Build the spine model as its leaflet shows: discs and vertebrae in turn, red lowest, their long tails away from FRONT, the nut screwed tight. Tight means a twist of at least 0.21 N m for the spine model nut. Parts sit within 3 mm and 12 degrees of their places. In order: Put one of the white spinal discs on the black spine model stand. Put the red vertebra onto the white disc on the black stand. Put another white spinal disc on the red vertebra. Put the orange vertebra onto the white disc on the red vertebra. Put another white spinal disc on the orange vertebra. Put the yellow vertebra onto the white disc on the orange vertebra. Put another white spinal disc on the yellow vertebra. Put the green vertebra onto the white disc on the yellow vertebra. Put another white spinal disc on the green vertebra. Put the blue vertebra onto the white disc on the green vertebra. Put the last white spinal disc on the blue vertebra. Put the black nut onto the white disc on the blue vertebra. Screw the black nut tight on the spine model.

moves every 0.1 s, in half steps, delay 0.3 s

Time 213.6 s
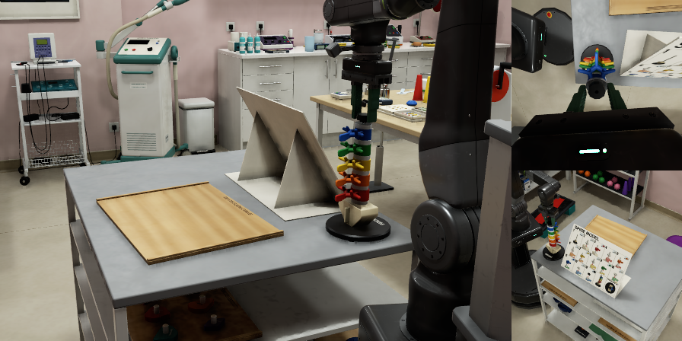C517 R561566570500600499432501573040e580484483

R502500499502452499500
hold
hold
R499498498500500500460
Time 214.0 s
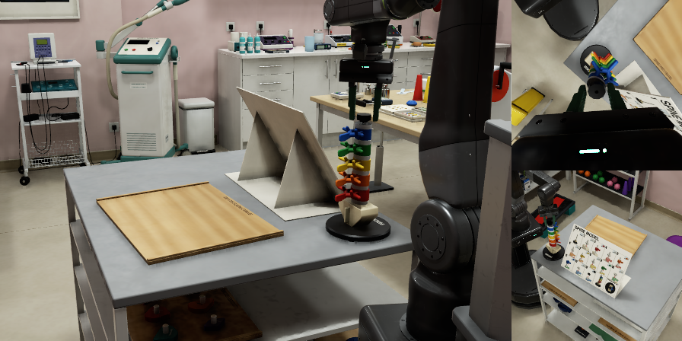C517 R561566570500600500401500516040e580483483

hold
hold
R502500499
hold
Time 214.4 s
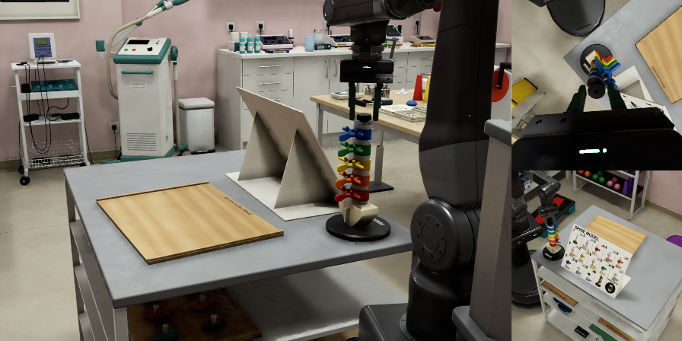C517 R561566570500600500401500513040e580483483

hold
R500500500500502500500
R500500500500512500500
R500500500500522500500
R500500500500526500500
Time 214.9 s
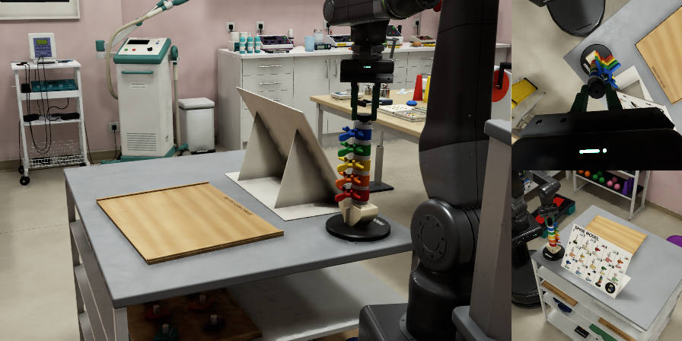C517 R561566570500600500401500513031e580483483

R500500500500528500500
R500500500500528500500
R500500500500532500500
R500500500500560500500
